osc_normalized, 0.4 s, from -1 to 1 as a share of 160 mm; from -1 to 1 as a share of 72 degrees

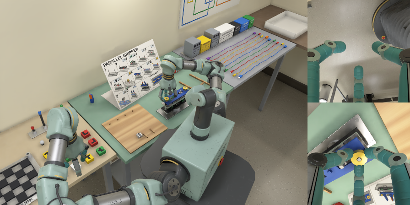R 366 -362 122, 0 0 -100, 99 17 0, 21, tips 0 -18 145, 17 9 146, -15 9 146. L 353 320 299, 0 0 -100, 0 -100 0, 50, tips 0 33 147, 29 -16 147, -29 -17 146. Base. Camera -174 647 1130, 39 -63 -67, -84 -55 3

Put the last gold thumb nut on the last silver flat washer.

[0.000, -0.001, 0.056, 0.001, 0.001, 0.347, 0.68, -0.003, -0.104, 0.046, 0.145, 0.084, 0.082, -0.134, 0.067, 0.070, 0.001, -0.002, 0.000, 0.000, 0.000, 0.000, 0.29, 0.000, 0.000, 0.000, 0.000, 0.000, 0.000, 0.000, 0.000, 0.000, 0.000, 0.000, 0.000]
